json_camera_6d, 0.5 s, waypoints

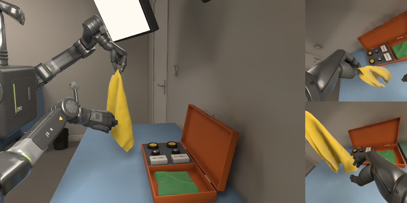R -199 91 844, -11 41 90, 99 -2 14, 32, tips 15 23 124, 24 71 126, 7 71 125, -10 40 66, -22 39 59. L -156 -142 953, -1 98 19, -90 8 -43, 0, tips 15 -38 126, 25 -50 125, 6 -49 127, -10 -41 62, -21 -40 56. Base. Camera 1267, 0 -98 -19
{"right": {"position": [-0.199, 0.091, 0.844], "rotation": [-0.078, -0.911, 0.404, 0.990, -0.025, 0.135], "gripper": 0.032, "thumb": [0.015, 0.023, 0.124], "index": [0.024, 0.071, 0.126], "middle": [0.007, 0.071, 0.125], "ring": [-0.010, 0.040, 0.066], "little": [-0.022, 0.039, 0.059]}, "left": {"position": [-0.156, -0.142, 0.953], "rotation": [0.437, 0.175, -0.882, -0.900, 0.078, -0.430], "gripper": 0.000, "thumb": [0.015, -0.038, 0.126], "index": [0.025, -0.050, 0.125], "middle": [0.006, -0.049, 0.127], "ring": [-0.010, -0.041, 0.062], "little": [-0.021, -0.040, 0.056]}, "base": [0.000, 0.000, 0.000]}

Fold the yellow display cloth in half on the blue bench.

{"right": {"position": [-0.209, 0.089, 0.869], "rotation": [0.018, -0.912, 0.410, 1.000, 0.008, -0.026], "gripper": 0.023, "thumb": [0.015, 0.027, 0.124], "index": [0.024, 0.066, 0.126], "middle": [0.007, 0.066, 0.125], "ring": [-0.010, 0.040, 0.066], "little": [-0.021, 0.039, 0.059]}, "left": {"position": [-0.156, -0.142, 0.953], "rotation": [0.437, 0.175, -0.882, -0.900, 0.078, -0.430], "gripper": 0.000, "thumb": [0.015, -0.046, 0.123], "index": [0.023, -0.046, 0.124], "middle": [0.006, -0.044, 0.124], "ring": [-0.010, -0.040, 0.062], "little": [-0.021, -0.040, 0.056]}, "base": [0.000, 0.000, 0.000]}
